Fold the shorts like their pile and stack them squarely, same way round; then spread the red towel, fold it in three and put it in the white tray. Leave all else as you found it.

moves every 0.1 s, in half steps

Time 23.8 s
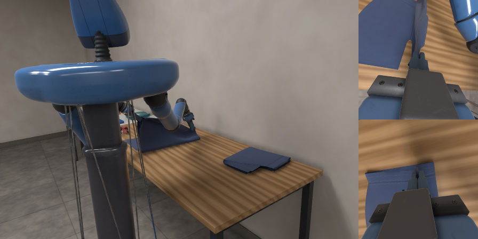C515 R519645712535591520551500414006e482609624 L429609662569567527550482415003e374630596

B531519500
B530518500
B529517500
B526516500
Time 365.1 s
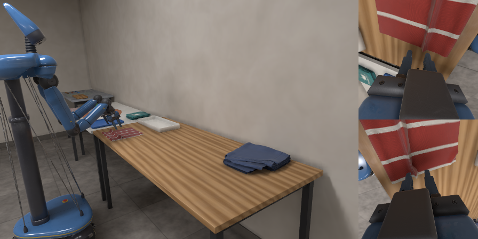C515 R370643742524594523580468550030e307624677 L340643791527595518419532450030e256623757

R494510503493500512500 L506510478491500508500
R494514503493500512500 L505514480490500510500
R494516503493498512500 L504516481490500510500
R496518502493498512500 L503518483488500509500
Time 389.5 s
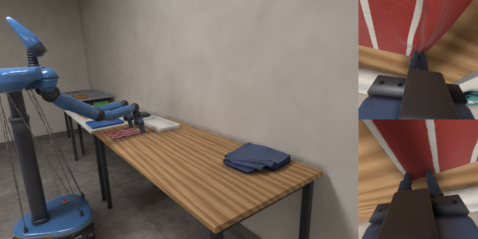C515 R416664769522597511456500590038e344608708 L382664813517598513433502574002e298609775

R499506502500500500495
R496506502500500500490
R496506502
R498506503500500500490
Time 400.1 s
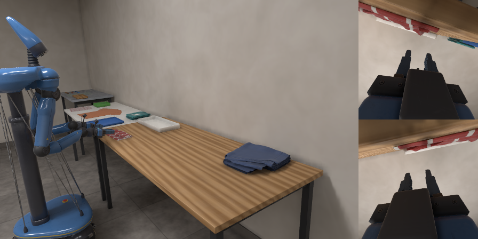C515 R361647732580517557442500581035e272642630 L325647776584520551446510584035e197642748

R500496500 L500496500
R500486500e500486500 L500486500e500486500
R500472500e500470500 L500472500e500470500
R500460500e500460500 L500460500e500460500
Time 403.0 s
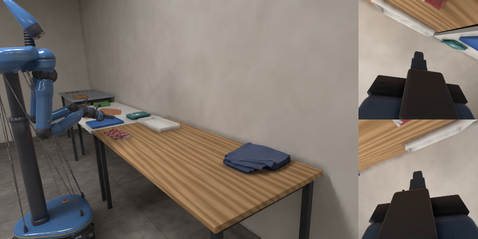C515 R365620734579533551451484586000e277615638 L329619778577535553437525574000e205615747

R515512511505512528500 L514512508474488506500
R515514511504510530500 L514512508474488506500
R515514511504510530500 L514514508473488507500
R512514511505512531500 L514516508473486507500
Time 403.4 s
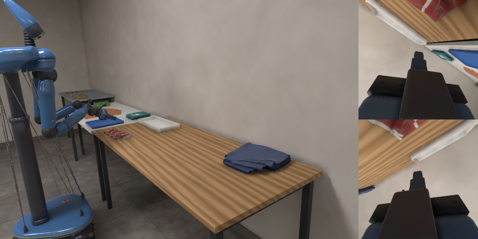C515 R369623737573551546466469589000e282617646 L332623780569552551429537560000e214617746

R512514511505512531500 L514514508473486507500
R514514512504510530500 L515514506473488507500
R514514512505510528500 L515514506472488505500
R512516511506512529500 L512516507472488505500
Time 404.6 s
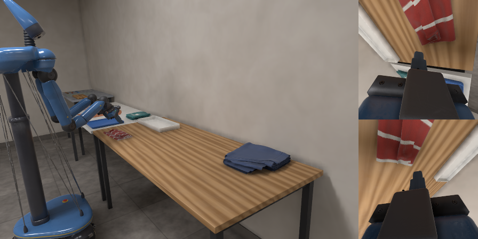C515 R377634745542586529521460589000e302615672 L342634785540586530409541503000e245616750

R513516510493522524500 L512518507480478514500
R512518511492520523500 L512518507480478514500
R510518510492520523500 L513518505480478514500
R510518510493522524500 L513518505480478514500
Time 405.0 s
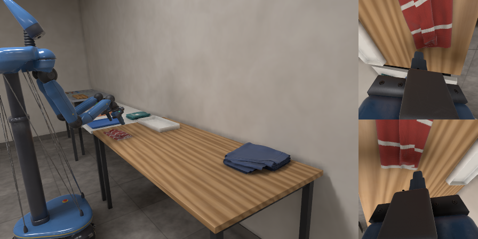C515 R379638747531593519539470587000e311612681 L344638786528593523406532484000e256613754

R510518510494522522500 L515518506481478512500
R510518510493520521500 L515518506481478512500
R510518510493520521500 L514520504480478514500
R510520510494520522500 L514520504480478514500
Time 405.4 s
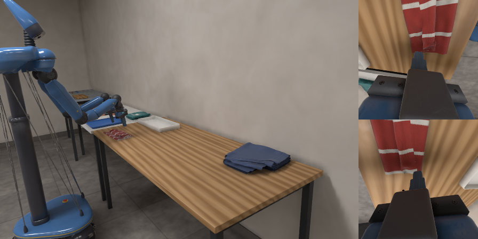C515 R382643750515599509559484579000e319607689 L348643787513599511409516462000e266609758

R510520510493520524500 L514518504481478512500
R509518512493518521500 L512518503482480511500
R507516511495518518500 L512516503482482511500
R507514508496516516500 L510514503485484510500
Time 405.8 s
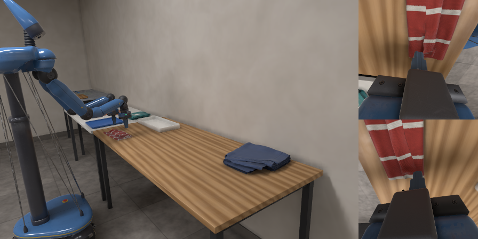C515 R384647752501600503570497571000e327600695 L350647788504600500414503449000e274604763

R506510506496514514500 L510512503488486509500
R503510506497512512500 L509510501490488506500
R503508506497508510500 L506508501491490504500
R504506505498506508500 L504506500493492505500
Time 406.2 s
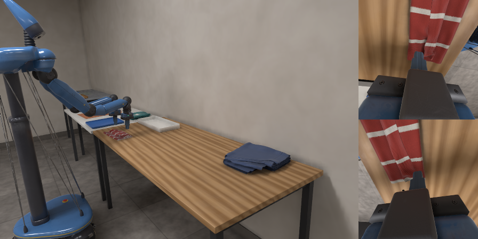C515 R385649754491600500577507564000e332595698 L352649789498600491420493440000e279601766

R502504504499506506500 L504504500495494504500
hold
L500500500
hold
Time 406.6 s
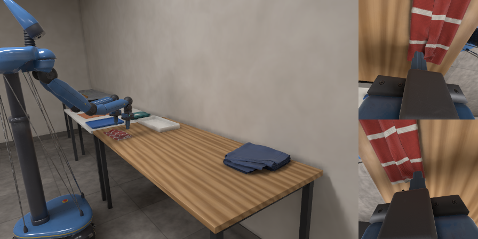C515 R386650754489599500578509562000e334594699 L353650789497599489421491439000e280600767

hold
R496502502499500502500 L498504499499500502500
R492508507496500502500 L498508499498500503500
R487514511494498503500 L497512501497500505500
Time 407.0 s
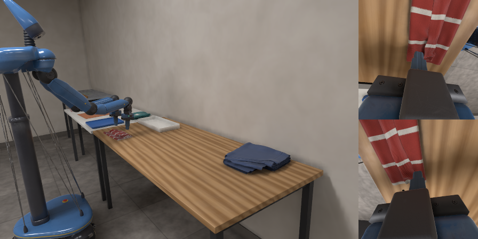C515 R384651755488599498578511562000e334593700 L353651789495599488422489439000e281599767

R484516512493498505500 L497516501496500507500
R485518510493500505500 L496518500497500510500
R487520506493500505500 L497520498497500510500
R491524504493498505500 L497522498498500508500
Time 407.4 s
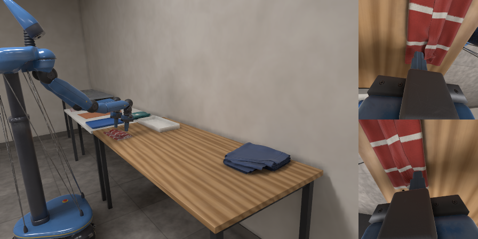C515 R381656757484598492577518562000e335589704 L352656789489598485423482439000e284597768

R495522501494498506500 L497524498496500507500
R496524500 L498524499
R498524499 L500524500
R500520500 L500520500
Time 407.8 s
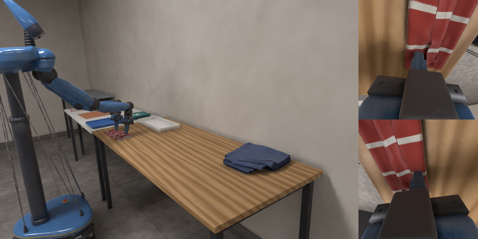C515 R381662757481598490576521562000e337585707 L352661788486598484423479440000e286595769

R500512500 L498514499
R497506498 L497506498
R495504497 L495502497
R493500496 L492500493
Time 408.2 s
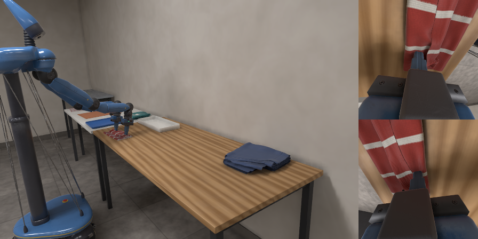C515 R380663757482598490576521562000e337586707 L351663788486598484423479440000e285595769

R491498492 L491500492
R489500491 L491498492
R491498492 L491498492
R491494492 L491494492
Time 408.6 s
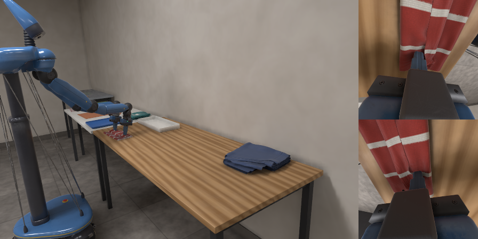C515 R378663755482598490576521562000e335590705 L349663786486598484423479440000e283597767

R491492492 L492490493
R492490493 L492490493
R492490493 L492490493
R491490495 L491490492502500501500
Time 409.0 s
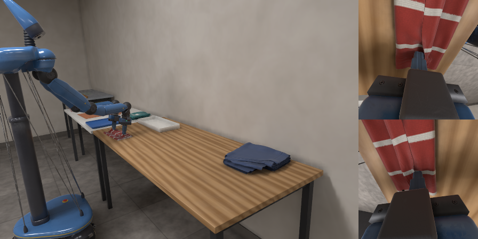C515 R376660754482598490576520562000e332593702 L347660785486598484423479440000e281599766

R490492494501500498500 L490492494503500499500
R492492493 L491492495
R492492493 L492492493
R494494494 L494494494
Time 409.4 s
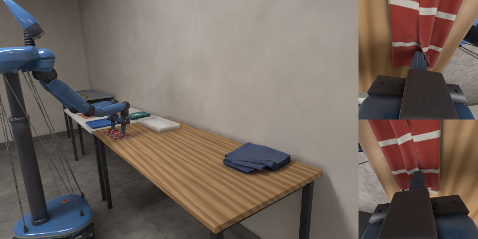C515 R375659752483598491576519562000e330596700 L346659784487598485423480439000e278601765

hold
R498498499 L498500499
R498500499 L498500499
R498500499501500498500
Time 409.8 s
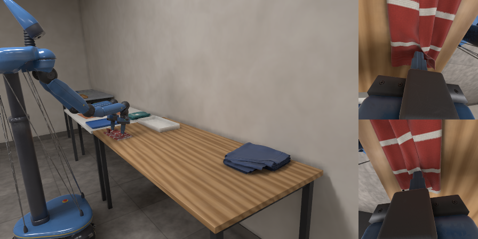C515 R374659752483598491576519562000e329596700 L345659783487598485423480439000e278602765

L500498500501500498500
hold
hold
R502498501 L498500496
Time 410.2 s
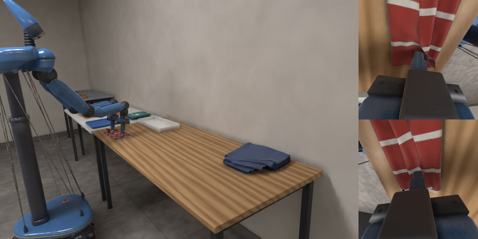C515 R374659752483598491576519562000e329597699 L345658783487598485423481439000e277602764

R503498502 L497500494499500497500
R505498503 L494500490
R505498503 L491500488499498497500
R508496502502500501500 L490502485499498495500
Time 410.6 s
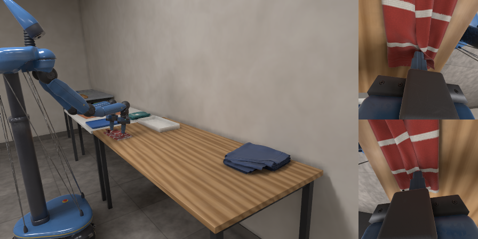C515 R375658753483598491576519562000e330596700 L344659781490598485423483439000e275604763

R508496502 L493502484500500493500
R509496505 L494502483
R508496507 L494504483500500496500
R507496504501500503500 L493504484501500494500
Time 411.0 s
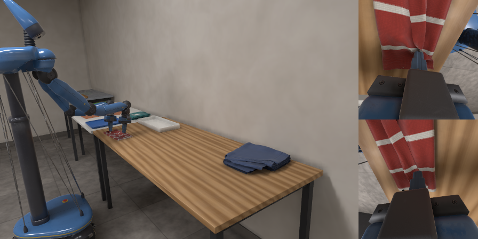C515 R377658753483598492576519562000e332594701 L342659778494599485422486439000e271607761

R507496504 L491504483501500494500
R509496505 L494504483499500495500
R509496505 L494506483499500495500
R507496504502500501500 L494506483500500496500
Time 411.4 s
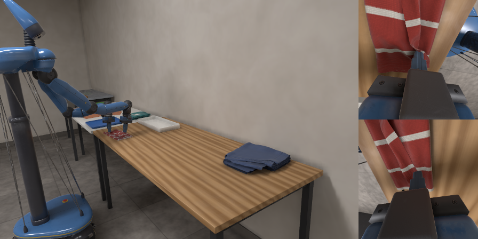C515 R379657755481598492576519562000e334592703 L341661773498599485422490439000e266609759

R509496505 L494506483500498496500
R508496502 L495504485499498495500
R506496501 L494504487499500495500
R505498503 L497504489500500496500
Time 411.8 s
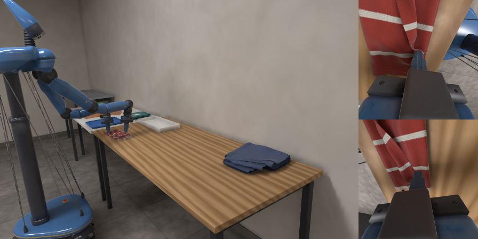C515 R381656755481598493576519562000e335590703 L340662770503599485422492438000e262611757

R503498502 L498504492
R502498501
hold
hold
hold
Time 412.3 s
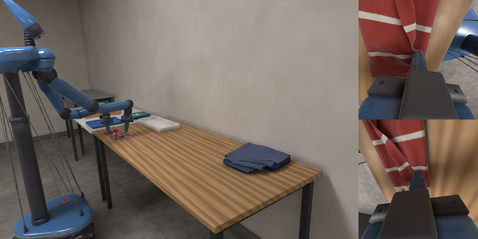C515 R381656756481598493576519562000e336589704 L339662769503599485422493438000e261612756

R496500502502498501500 L500494500501500498500
R494500506502496501500 L500490500
R491498508501492498500 L498488499499500497500
R487498511501490498500 L497486501500500496500
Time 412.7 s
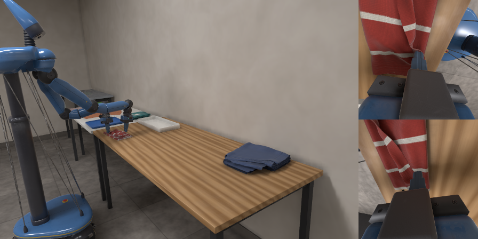C515 R380656757482598493573518566000e335589704 L339660769505599485422494438000e261612756

R486500513501488498500 L495482504503500495500
R485500514501484498500 L497480505503498495500
R482500515501484498500 L496484507503498495500
R483500513501484498500 L493488508503500495500
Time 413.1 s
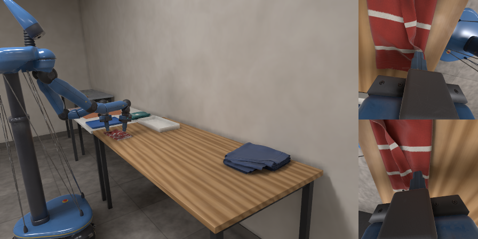C515 R376656760484598492565517574000e333590706 L339656771509599488422499437000e258613756

R485498514502482501500 L492492509502500497500
R486498513502482501500 L492496514
R487500511501484498500 L489498519499500497500
R485500510501486498500 L487498523500500496500
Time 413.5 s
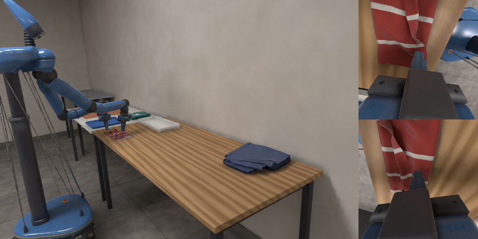C515 R373656763485598490555516582000e331590707 L336656774511599488422501437000e256613756

R486500508501490498500 L486496524502498497500
R485504505 L486496524502498497500
R484508504 L487498523
R483510502 L489500519501500498500
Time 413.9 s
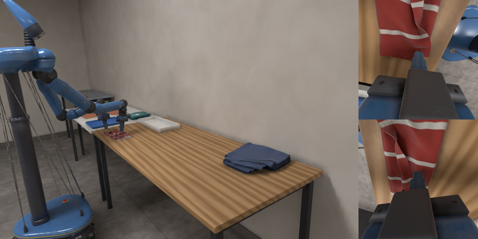C515 R369657764486599490552516584000e329591708 L334655780514598489423504437000e253614757

R487512499 L492500514501500498500
R491512499 L495500509501500498500
R494512499 L497498505
R497514498 L497498505
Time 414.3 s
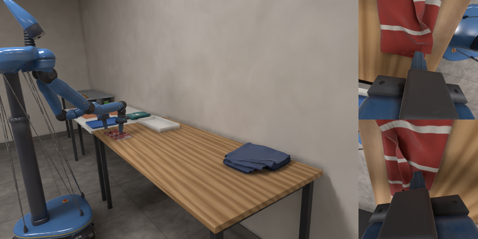C515 R368660764486599490552516584000e327593707 L332655782515598489423505437000e252614757

R499512497 L498500503
R499510497
R501508498
R500506500
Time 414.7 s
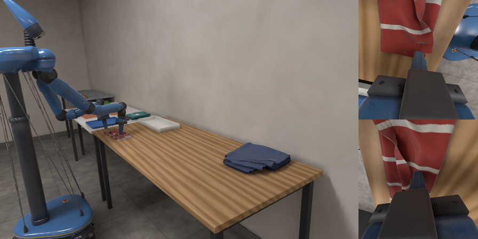C515 R368663764486599490552516584000e327593707 L332655782515598489423505437000e252614757

R498502499
R496500495
R495500493
R494498490
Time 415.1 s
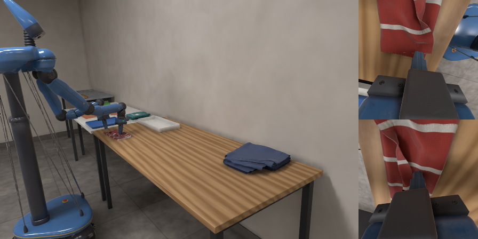C515 R367663763486599490552516584000e327594706 L332655782515598489423505437000e252614757

R494498487
R491500483
R491500483
R490498485
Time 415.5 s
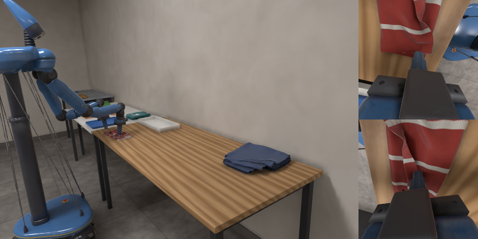C515 R365663760486599490552515584000e324597703 L332655782515598489423505437000e252614757

R491496483502500501500
R491496483
R491496483501500498500
R490494485
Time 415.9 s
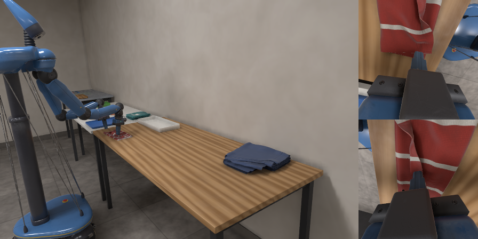C515 R363662756487599492553514584000e322601698 L332655782515598489423505437000e252614757

R490496485503500499500
R491498483
R494498483503500499500
R494498483504500498500
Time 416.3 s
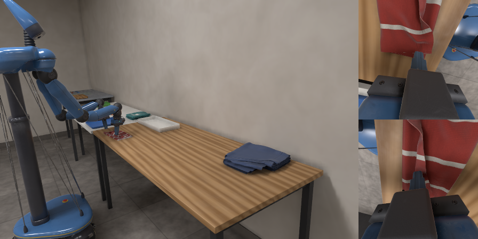C515 R361661752488599494553512584000e319604694 L332655782515598489423505437000e252614757

R494498483504502498500
R494498483504502498500
R494498483504500498500
R494500483504500498500
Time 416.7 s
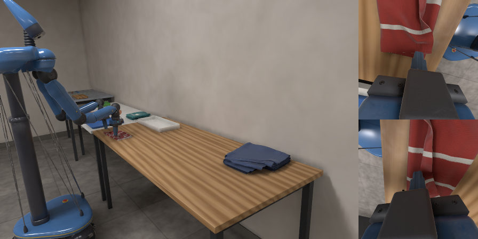C515 R360661748490599497553508584000e315608689 L332655782515598489423505437000e252614757

R496502484504500498500
R496504486504500498500
R497506489504500498500
R497504489
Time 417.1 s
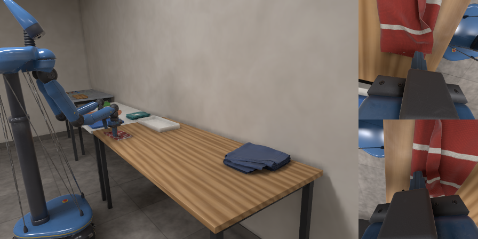C515 R359662746491600500554505584000e313610685 L332655782515598489423505437000e252614757

R498502492501500498500
R499502495501500498500
hold
hold
hold
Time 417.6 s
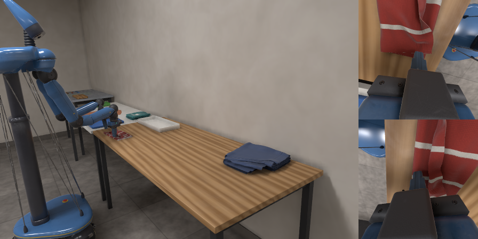C515 R359662744492600501554504584000e312611684 L332655782515598490423505437000e252614757

R500494500
R499488502503500499500 L502498501499500497500
R501480503 L504498500498500496500
R498476503 L506500501496500495500
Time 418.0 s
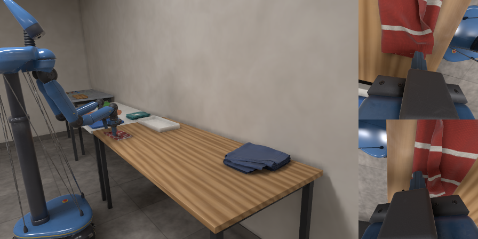C515 R359660745493600502554502584000e312611683 L333655782516598489423505437000e252614757

R499472509501500498500 L510500503494500494500
R500472512504500498500 L510500503494500494500
R499478513 L510500503494500494500
R499488518503500499500 L509500501494498494500
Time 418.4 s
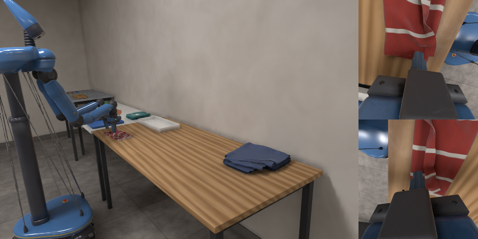C515 R359654748494600504554500584000e312610685 L335655783521596484423506436000e252614758

R499494525 L509500501494498494500
R498498531501502498500 L508502502495500493500
R498498536504502498500 L508502502495500493500
R498496540504500498500 L507502500492500493500
